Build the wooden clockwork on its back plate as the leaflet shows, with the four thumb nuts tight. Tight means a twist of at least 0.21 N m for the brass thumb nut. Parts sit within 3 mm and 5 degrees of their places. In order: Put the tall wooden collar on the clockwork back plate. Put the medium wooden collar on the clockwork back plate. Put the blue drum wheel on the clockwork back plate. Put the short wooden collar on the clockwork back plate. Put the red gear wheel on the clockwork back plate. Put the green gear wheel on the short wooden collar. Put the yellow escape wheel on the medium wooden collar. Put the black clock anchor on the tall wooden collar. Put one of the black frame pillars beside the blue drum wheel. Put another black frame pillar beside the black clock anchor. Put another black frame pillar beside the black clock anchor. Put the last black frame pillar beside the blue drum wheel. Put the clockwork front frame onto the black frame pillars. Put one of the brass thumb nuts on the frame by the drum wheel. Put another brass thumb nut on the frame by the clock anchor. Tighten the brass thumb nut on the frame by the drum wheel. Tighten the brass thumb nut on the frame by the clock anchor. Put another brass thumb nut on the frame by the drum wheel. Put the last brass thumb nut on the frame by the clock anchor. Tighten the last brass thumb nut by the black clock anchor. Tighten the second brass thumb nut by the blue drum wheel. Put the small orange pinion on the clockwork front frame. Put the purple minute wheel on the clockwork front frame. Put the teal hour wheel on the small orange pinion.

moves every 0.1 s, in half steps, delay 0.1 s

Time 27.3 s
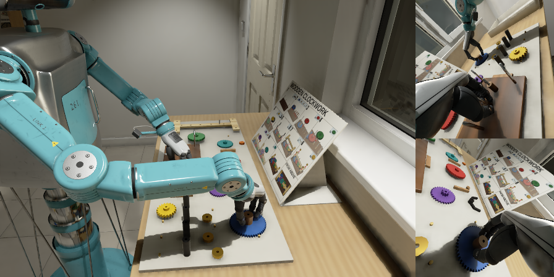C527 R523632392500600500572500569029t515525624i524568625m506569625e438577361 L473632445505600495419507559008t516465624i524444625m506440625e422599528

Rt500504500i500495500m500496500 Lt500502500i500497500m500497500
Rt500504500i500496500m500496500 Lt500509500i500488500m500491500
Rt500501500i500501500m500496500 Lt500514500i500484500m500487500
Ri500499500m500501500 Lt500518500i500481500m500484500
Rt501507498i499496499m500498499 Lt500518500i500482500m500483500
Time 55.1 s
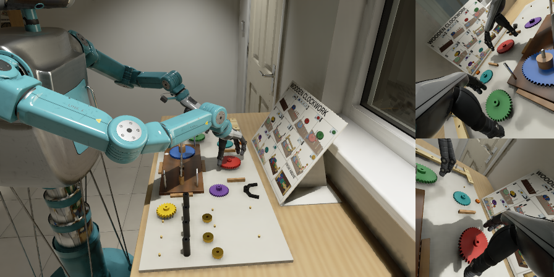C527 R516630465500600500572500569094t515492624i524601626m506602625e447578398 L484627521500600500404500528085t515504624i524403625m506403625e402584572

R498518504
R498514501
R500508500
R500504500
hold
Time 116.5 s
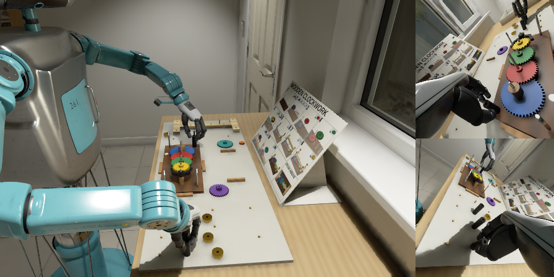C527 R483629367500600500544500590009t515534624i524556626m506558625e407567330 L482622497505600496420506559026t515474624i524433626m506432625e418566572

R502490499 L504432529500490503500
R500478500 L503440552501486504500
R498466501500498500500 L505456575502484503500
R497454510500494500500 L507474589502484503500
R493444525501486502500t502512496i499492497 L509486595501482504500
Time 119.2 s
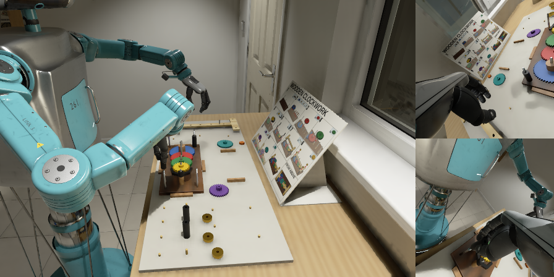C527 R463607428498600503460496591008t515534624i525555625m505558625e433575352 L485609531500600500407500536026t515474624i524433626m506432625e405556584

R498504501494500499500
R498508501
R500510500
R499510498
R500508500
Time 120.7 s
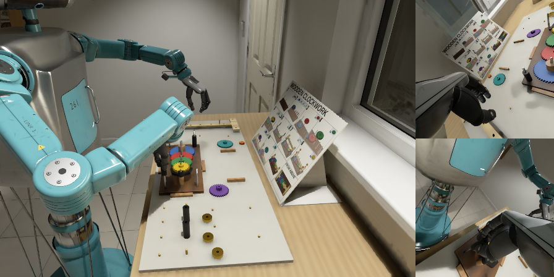C527 R462613428499600501460499591008t515534624i525555625m505558624e432577353 L485609531500600500407500536026t515474624i524433626m506432625e405556584

Rt503516495
hold
hold
hold
hold
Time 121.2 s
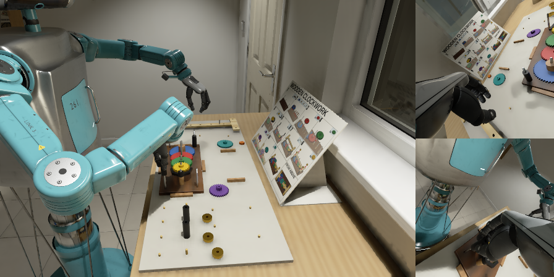C527 R462613428499600501460499591007t515534624i525555625m505558624e432577353 L485609531500600500407500536026t515474624i524433626m506432625e405556584

Rt502511496i497492497m501495498
hold
hold
R500506500t502512496m500495498
R500510500
R499514498t502513496
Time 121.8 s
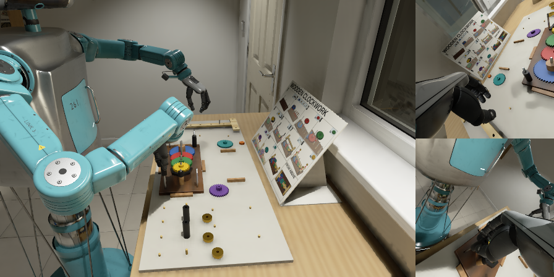C527 R462614428499600501460499591008t515534624i524555625m506558625e432577353 L485609531500600500407500536026t515474624i524433626m506432625e405556584

R500500500t502515495i498491497m500494498
R502498499
hold
hold
hold
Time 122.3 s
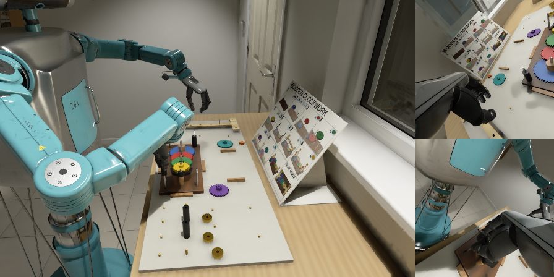C527 R462614428499600501460499591008t515534624i524555626m507559625e432577353 L485609531500600500407500536026t515474624i524433626m506432625e405556584

hold
Rt502512496i498492497m499494497
R499498498503500500500
R499498496504500502500
R499498496505500504500
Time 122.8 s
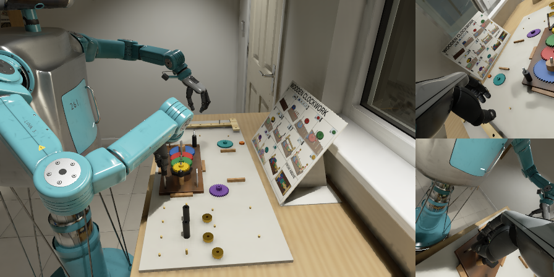C527 R462614428498600502460498591008t515534624i524555626m506558625e431577353 L485609531500600500407500536026t515474624i524433626m506432625e405556584

R500498497507500503500
R500498497507500503500
R499498498504500502500
hold
R500502500
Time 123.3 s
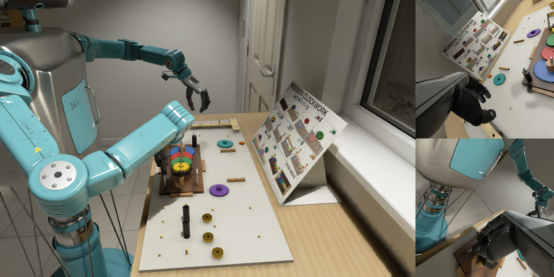C527 R462613428496600507460492591008t515534624i524555626m506558625e430578352 L485609531500600500407500536026t515474624i524433626m506432625e405556584

R499504498
hold
R500502497
Rt502513496
R502504499
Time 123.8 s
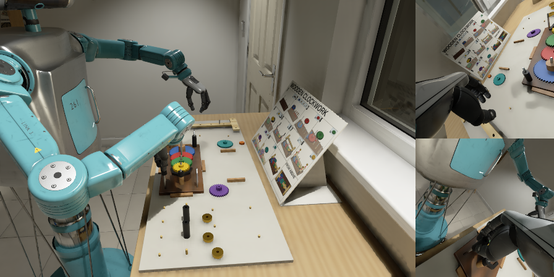C527 R462614427496600507460492591008t515534624i524555626m506559625e430578352 L485609531500600500407500536026t515474624i524433626m506432625e405556584

Rt503514496i498490497m500493497
R500504500t503516495i497489496m500492497
R500504500t503517494m500491496
hold
R500506500
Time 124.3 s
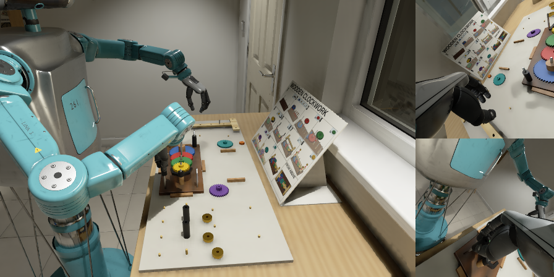C527 R462614428496600507460492591008t515534624i524555626m506559625e430578352 L485609531500600500407500536026t515474624i524433626m506432625e405556584

R498506501
Rt503515495i498490496m500492497
R499502498t503511497i498492497m500494498
R499504498
R500508497t503512496m500493497
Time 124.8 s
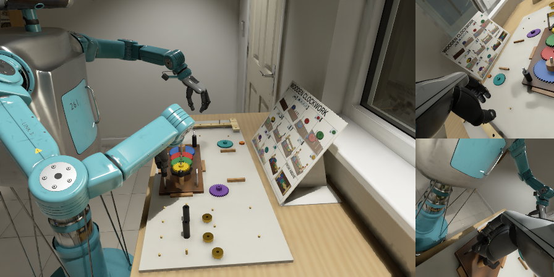C527 R462615428496600507460492591008t514534624i524555626m506559625e430578352 L485609531500600500407500536026t515474624i524433626m506432625e405556584

R502512499t503515495i498491496
R502514499t503517494i498490496m500492496
R499514498i498489496m500491496
R499512498
R499512498
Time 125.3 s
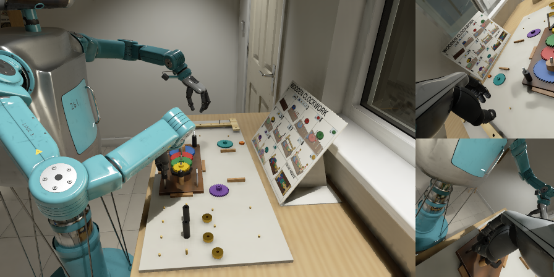C527 R462617428496600507460492591008t514534624i524555626m506559625e429579352 L485609531500600500407500536026t515474624i524433626m506432625e405556584

R499514498
R500514497
R500512497
R499512498
R499514498
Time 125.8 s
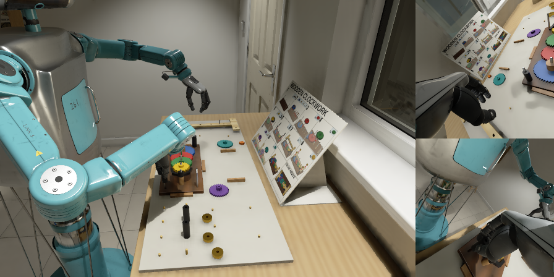C527 R462620428496600507460492591008t514534624i524555626m507559625e429580353 L485609531500600500407500536026t515474624i524433626m506432625e405556584

R499514498
R499512498
R499512498
R499514498
R499514498
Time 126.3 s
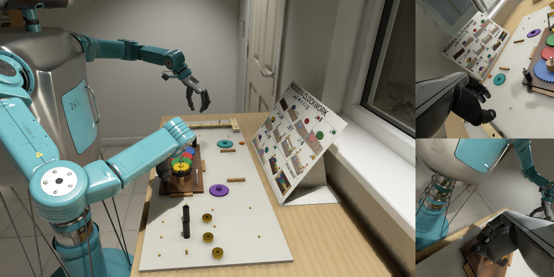C527 R462624428496600507460492591008t514534624i524555626m507559625e428582353 L485609531500600500407500536026t515474624i524433626m506432625e405556584

R500512497
R500512497
R499510498
R499506498
hold
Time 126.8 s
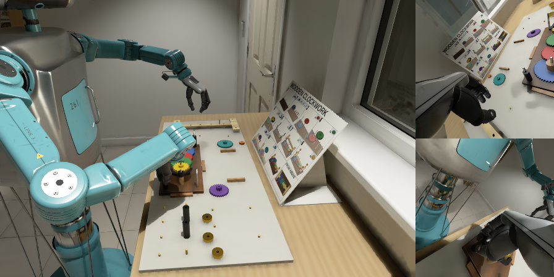C527 R462627428496600507460492591008t514535624i524555626m507559625e428583353 L485609531500600500407500536026t515474624i524433626m506432625e405556584

hold
Rt503510497i498493497m499494497
Rt500502500i500499500m500499500
Rt500499500i500501500m500501500
Rt500499500i500501500m501502500
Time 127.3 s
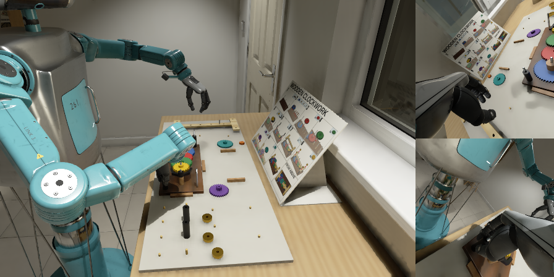C527 R462627428496600507460492591010t514534624i524556626m506560626e428583353 L485609531500600500407500536026t515474624i524433626m506432625e405556584

Rt500498500i499502500
Rt500498500i500502500m500502500
Rt501492500i500512500m500507500
Rt501490500i501515499m499510499
Rt501494500i500510499m500507499
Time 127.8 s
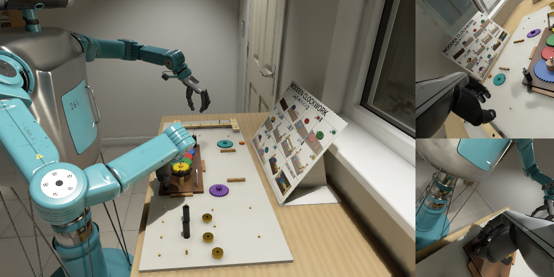C527 R462627427496600507460492591026t515526624i524567626m507568625e428583353 L485609531500600500407500536026t515474624i524433626m506432625e405556584

Rm500502500
Ri499499500
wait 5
R500496500
R500486500
R500470500
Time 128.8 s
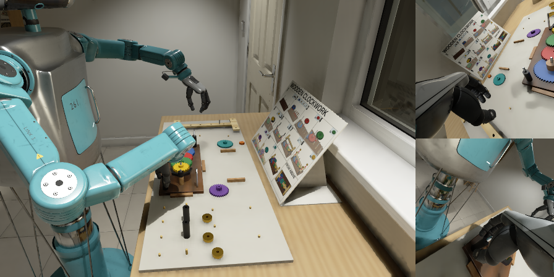C527 R462626427496600507460492591031t515524624i524570625m507570625e428583353 L485609531500600500407500536026t515474624i524433626m506432625e405556584

R500452500
R504442495500504500500
R507446483498516501500
R514460468498526501500
R519480457498532501500
